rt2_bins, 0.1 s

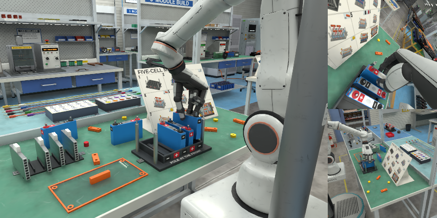R 483 -93 128, -11 8 -99, 7 -99 -9, 19, tips 21 46 176, 33 86 178, 8 86 178, -15 61 79, -31 60 72. Base. Camera -211 521 438, 77 -56 -30, -58 -81 1

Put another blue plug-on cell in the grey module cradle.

0 129 128 125 128 128 128 247 128 128 128 128 128 128 128 128 128 128 128 128 128 128 128 128 128 128
